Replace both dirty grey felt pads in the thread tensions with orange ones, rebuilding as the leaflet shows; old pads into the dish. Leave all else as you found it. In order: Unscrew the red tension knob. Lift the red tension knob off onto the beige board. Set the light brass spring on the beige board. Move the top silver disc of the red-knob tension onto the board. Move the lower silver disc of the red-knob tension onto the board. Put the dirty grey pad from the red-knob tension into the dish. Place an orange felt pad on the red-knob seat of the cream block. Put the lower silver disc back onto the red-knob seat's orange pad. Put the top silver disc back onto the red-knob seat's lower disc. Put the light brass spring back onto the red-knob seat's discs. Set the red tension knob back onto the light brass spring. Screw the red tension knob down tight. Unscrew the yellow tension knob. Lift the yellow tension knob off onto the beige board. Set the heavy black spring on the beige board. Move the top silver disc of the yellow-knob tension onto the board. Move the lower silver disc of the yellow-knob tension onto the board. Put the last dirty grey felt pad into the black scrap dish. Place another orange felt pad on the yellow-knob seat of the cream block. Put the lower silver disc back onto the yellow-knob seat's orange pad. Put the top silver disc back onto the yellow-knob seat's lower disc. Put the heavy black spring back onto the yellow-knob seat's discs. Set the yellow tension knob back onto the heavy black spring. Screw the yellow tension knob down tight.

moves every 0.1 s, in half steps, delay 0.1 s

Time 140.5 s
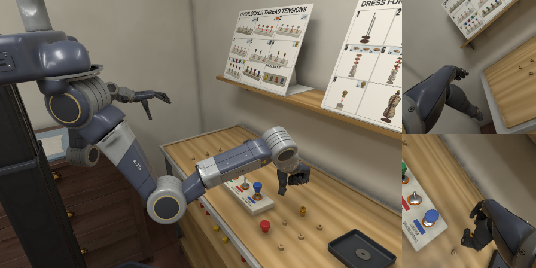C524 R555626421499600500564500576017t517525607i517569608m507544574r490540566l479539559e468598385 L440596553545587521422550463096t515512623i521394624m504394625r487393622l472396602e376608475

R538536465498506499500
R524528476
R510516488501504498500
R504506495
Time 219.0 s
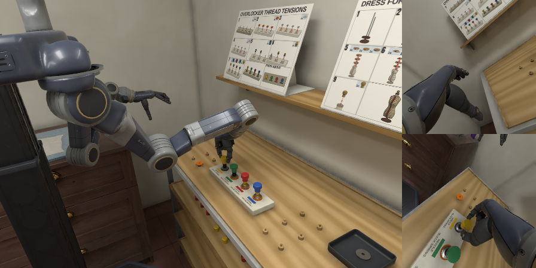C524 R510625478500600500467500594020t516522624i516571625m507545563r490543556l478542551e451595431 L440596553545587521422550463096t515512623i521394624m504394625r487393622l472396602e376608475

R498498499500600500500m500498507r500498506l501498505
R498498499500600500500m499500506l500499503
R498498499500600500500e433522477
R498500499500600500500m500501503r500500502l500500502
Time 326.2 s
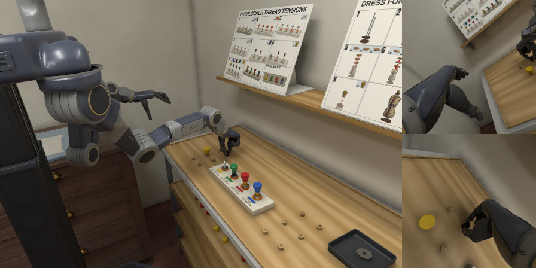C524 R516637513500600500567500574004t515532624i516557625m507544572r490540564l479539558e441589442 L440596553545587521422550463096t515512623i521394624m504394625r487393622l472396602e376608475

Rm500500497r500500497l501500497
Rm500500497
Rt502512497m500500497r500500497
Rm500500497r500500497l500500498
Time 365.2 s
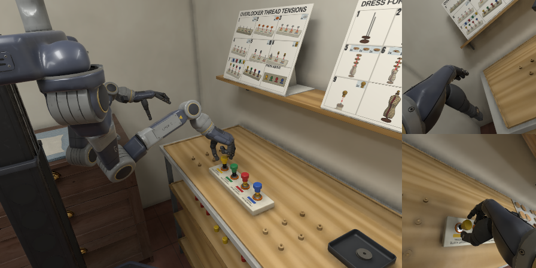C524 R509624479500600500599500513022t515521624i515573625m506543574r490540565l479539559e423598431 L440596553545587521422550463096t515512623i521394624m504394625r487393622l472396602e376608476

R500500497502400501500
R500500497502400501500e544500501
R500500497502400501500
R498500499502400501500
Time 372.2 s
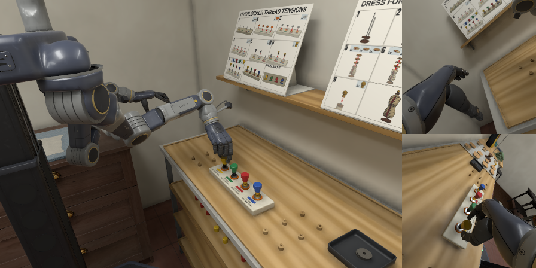C524 R510625478499600501565501424021t515522624i515572626m506544568r490540560l479539555e428584448 L440596553545587521422550463096t515512623i521394624m504394625r487393622l472396602e376608475

R500498497498392499500r500500502l500500502
R498500499501392498500m500499503r500500502
R498500496501392498500m500500502r500500502l500500502
R498498496500392500500r500500502
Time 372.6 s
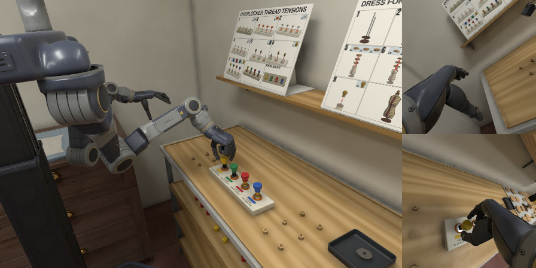C524 R510625479500600500600500498021t515522624i515572626m506543573r490540563l478539557e423598432 L440596553545587521422550463096t515512623i521394624m504394625r487393622l472396602e376608476

R500498497500396500500r500500502l500500502
R500500497502396501500e534512479
R500502497502396501500
R500500497502394501500
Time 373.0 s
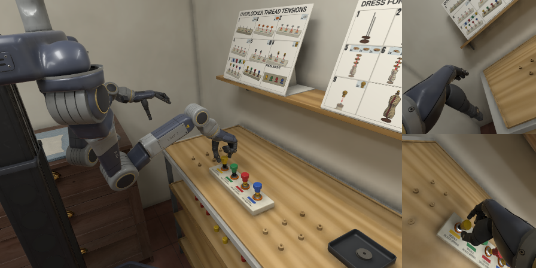C524 R510624478500600499577500563022t515522624i515572626m506544574r490540565l478539559e427601427 L440596553545587521422550463096t515512623i521394624m504394625r487393622l472396602e376608476

R498500499502392501500e574478527
R498500499502392501500
R500500497500392503500
R500498497500390503500
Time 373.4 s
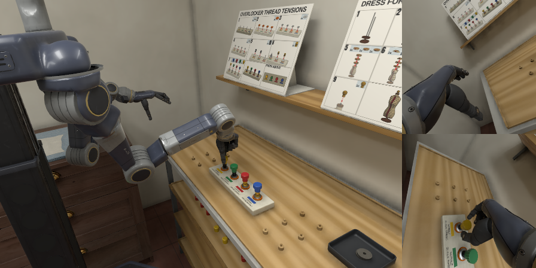C524 R510625479501600500507500600022t515522624i515572626m506544574r490540566l478539559e442597431 L440596553545587521422550463096t515512623i521394624m504394625r487393622l472396602e376608475

R500496497500390503500e594446520
R501498496502394501500
R500498497502410501500
R498496496500432500500
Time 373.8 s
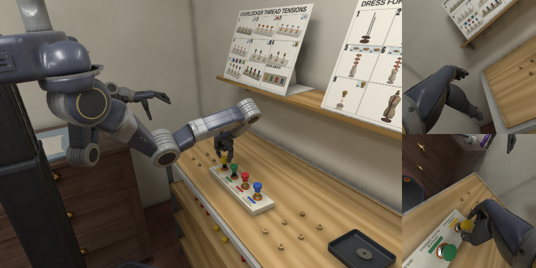C524 R510625479500600500425500566022t515522624i515572626m506544574r490540566l478539559e466584435 L440596553545587521422550463096t515512623i521394624m504394625r487393622l472396602e376608475

R498496496500462500500
R498498496500486500500
hold
hold
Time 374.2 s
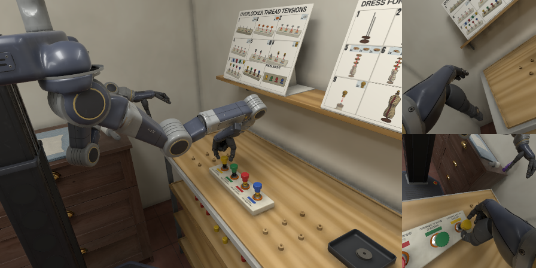C524 R510625478500600500411500545022t515522624i515572626m506544574r490540566l478539559e469580435 L440596553545587521422550463096t515512623i521394624m504394625r487393622l472396602e376608475

hold
hold
R498500499
R497500500
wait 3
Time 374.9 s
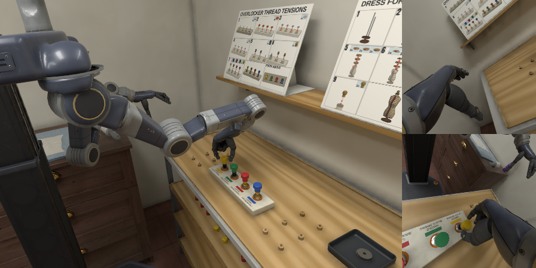C524 R510625478500600500411500545022t515522624i515572626m506544574r490540566l478539559e469580435 L440596553545587521422550463096t515512623i521394624m504394625r487393622l472396602e376608476

R498500499500502500500t500505500i500494500
R498500499500504500500
R498498499500506500500i500493499
Rt500504500i500493499
R498500499500504500500t500501500i500496500
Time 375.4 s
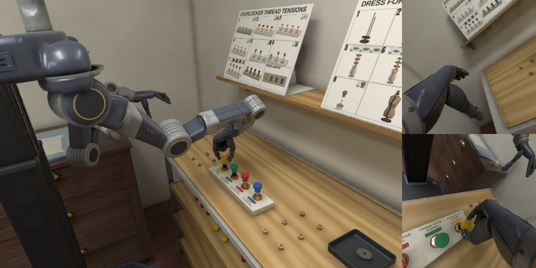C524 R510625478500600500412500548015t515526624i515567625m506544574r490540566l478539559e469581435 L440596553545587521422550463096t515512623i521394624m504394625r487393622l472396602e376608476

R500500497500506500500t501505499i501494499
R500498497t501512497i502488497m500500497r500500497l501501498
R500498497500506500500t502517495i503483494
R500498497500516500500m500500497r500500497l501501497
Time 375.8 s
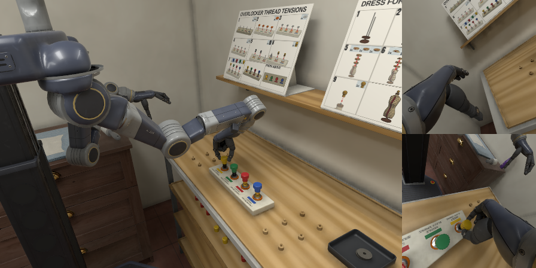C524 R510625478500600500413500550013t515527624i515565626m506544573r490540565l478539559e468581435 L440596553545587521422550463096t515512623i521394624m504394625r487393622l472396602e376608476

R498498499501530498500t502517495i503482494m500500497r500500497
R498498499501554498500m500500497l500500498e459530499
R498498499500576500500m500500497r500500497l500500498
R498498499500590500500m500500497r500500497l500500498
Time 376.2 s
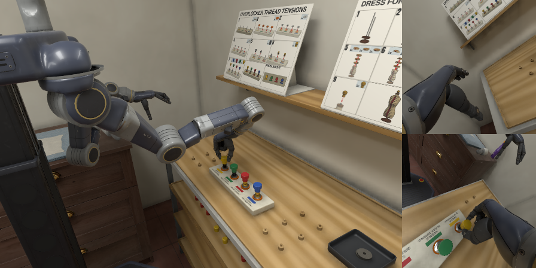C524 R510625479500600500435500576012t514528624i516565625m507544569r490540561l479540556e459588434 L440596553545587521422550463096t515512623i521394624m504394625r487393622l472396602e376608475

R498498499500600500500
R497500497500606500500m500500497r500501497l500501498e411542484
R497500497500606500500
R498498499500606500500t504517496m500500497l500501498
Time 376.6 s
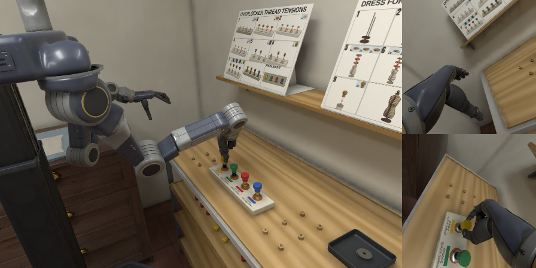C524 R510625478500600500506500600012t513528624i516565625m507544565r490540558l478541553e440598430 L440596553545587521422550463096t515512623i521394624m504394625r487393622l472396602e376608475

R498498499500606500500e426522476
R497500497498606499500t505517496m500501498r500501499
R497500497498606499500
R497500500500606500500
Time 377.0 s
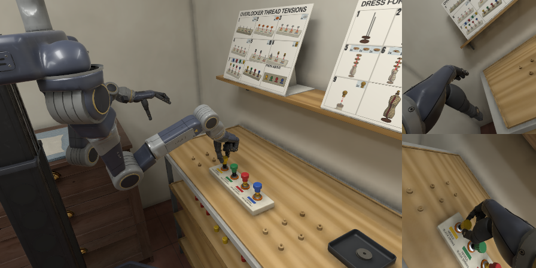C524 R510625478500600500570500571012t514528624i516565625m507544563r490541557l478541552e429601426 L440596553545587521422550463096t515512623i521394624m504394625r487393622l472396602e376608475

R497500500500606500500t504516495r499502499l500500499
R497500500497606500500e481460562
R497500500497606500500
R499500502497606500500
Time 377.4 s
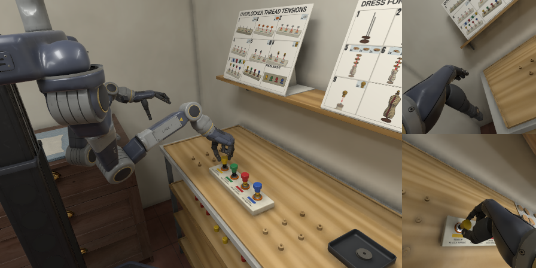C524 R510625478500600501600500498012t515528624i516565625m507545562r490543556l478541551e422596434 L440596553545587521422550463096t515512623i521394624m504394625r487393622l472396602e376608475

R499500502499606502500
R499500502499606502500
R499500502499606502500
R499500502499606502500
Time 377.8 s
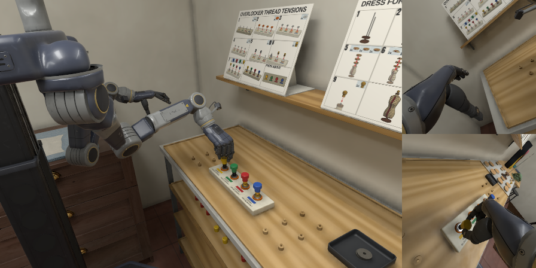C524 R510625478500600501567501426012t514528624i516565625m507545562r490543555l478541551e429583449 L440596553545587521422550463096t515512623i521394624m504394625r487393622l472396602e376608475

R498500499499604502500
R498498499499588502500
R498498499500566503500t507517496i501483495
R498496499500538503500
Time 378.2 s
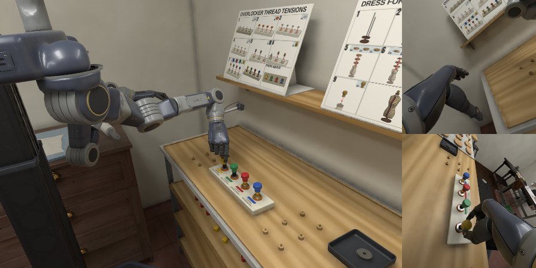C524 R510625478501600500492500400012t512528624i517565625m507545562r490543555l478541551e453564456 L440596553545587521422550463096t515512623i521394624m504394625r487393622l472396602e376608475

Rt509517496
hold
hold
R498498499t505508498i501491498
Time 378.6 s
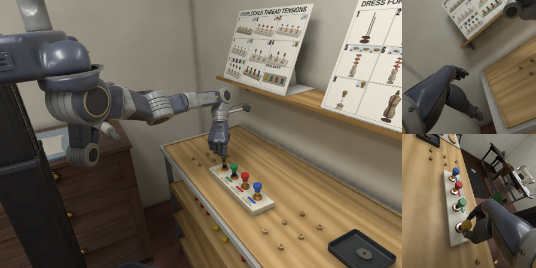C524 R510625478501600500482500402012t513528624i515565626m507545562r490543555l478541551e456563456 L440596553545587521422550463096t515512623i521394624m504394625r487393622l472396602e376608475

R498500499t499500500i500499500
Rt499498500i500501500
Rt500497500i500502500
Rt500496500i500503500
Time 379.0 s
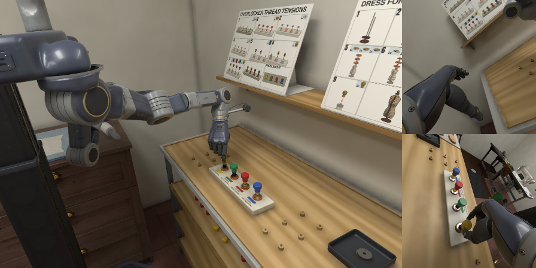C524 R510625478500600500482500402015t512527624i515568626m507545562r490543555l478541551e456563456 L440596553545587521422550463096t515512623i521394624m504394625r487393622l472396602e376608475

Rt501493500i500507499m500499503r500499502l500499501
Rt502493500i500508499m500498507r501496503l501498505
Ri500505499m500499509r500499505l501499504
R500496494i500502500m500499507r500499504l501498504
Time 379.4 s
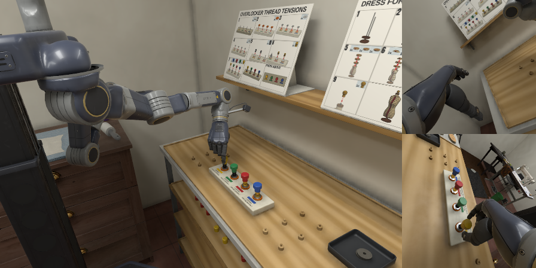C524 R510625479500600500482500402023t513521624i515574625m507544565r490542557l478540552e457563456 L440596553545587521422550463096t515512623i521394624m504394625r487393622l472396602e376608475

Rt501499500m500500505r500500507l501499504
Rr500499505l500499504
Rr500500504l500501503
Rl500500501
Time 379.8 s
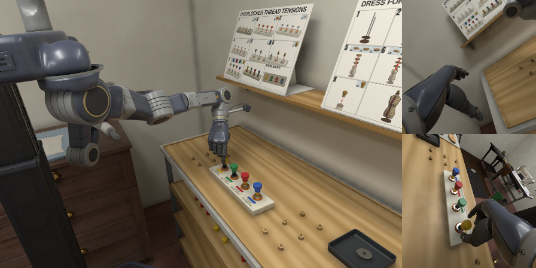C524 R510625478500600500482500402026t514518624i515576625m507543573r490540565l478539558e456563456 L440596553545587521422550463096t515512623i521394624m504394625r487393622l472396602e376608475

Rr500500501l501500501
R497492495500494500500t501491500i500509500
R491478492500484500500t501490500i500510500e458510512
R481460489500476500500e436518513
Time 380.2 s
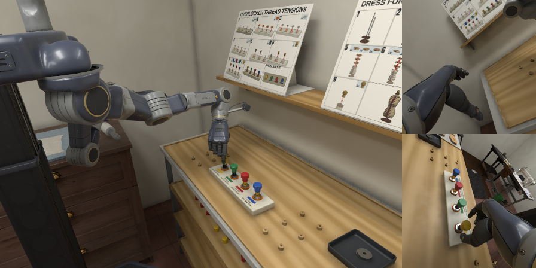C524 R509623478500600500487500401036t515512624i515582625m507543574r490540566l479539560e452564457 L440596553545587521422550463096t515512623i521394624m504394625r487393622l472396602e376608475

R469444484500472500500t500496500e421522512
R463434481501468498500e414512513
R460432479500468500500e414500511
R459430478498468499500e417490510
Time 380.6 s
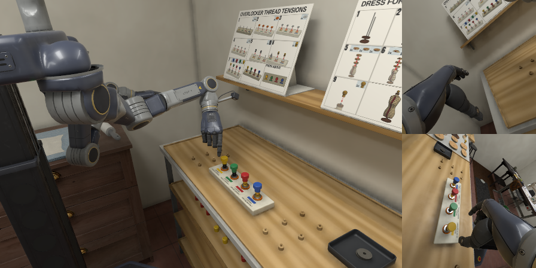C524 R502609474500600501511501401041t515508624i515585625m507543574r490540566l479539560e433567460 L440596553545587521422550463096t515512623i521394624m504394625r487393622l472396602e376608475

R459432478498468499500e417480508
R462442480499468502500e425476504
R469456484499468502500e438480499
R481472489498474499500e454486498
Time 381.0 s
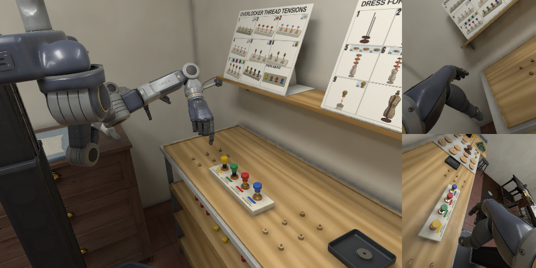C524 R493596470500600501535501406041t515508624i515585625m507543574r490540566l479539560e416563460 L440596553545587521422550463096t515512623i521394624m504394625r487393622l472396602e376608475

R491486492498486499500e473486501
Re489492501
R497500497500498500500
hold
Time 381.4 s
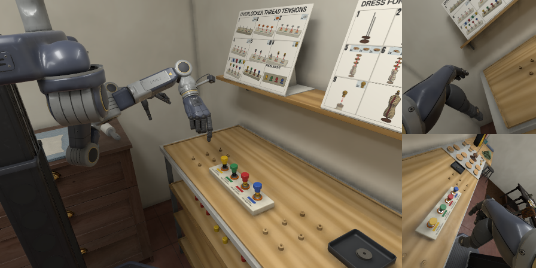C524 R492595470500600500542500409041t515508624i515585625m507543574r490540566l479539560e412561460 L440596553545587521422550463096t515512623i521394624m504394625r487393622l472396602e376608475

hold
hold
hold
hold
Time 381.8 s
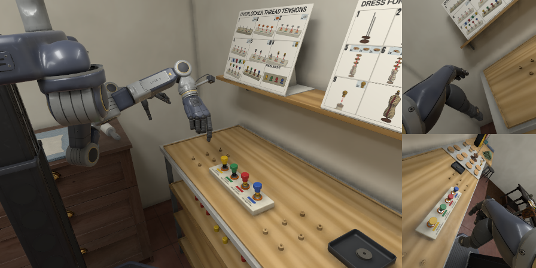C524 R492595470500600500542500409041t515508624i515585625m507543574r490540566l479539560e411561460 L440596553545587521422550463096t515512623i521394624m504394625r487393622l472396602e376608475

hold
hold
hold
hold
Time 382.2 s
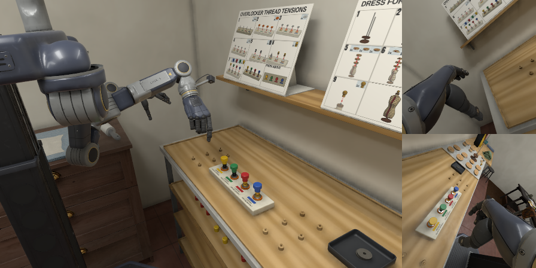C524 R492595470500600500542500409041t515508624i515585625m507543574r490540566l479539560e411561460 L440596553545587521422550463096t515512623i521394624m504394625r487393622l472396602e376608475

done
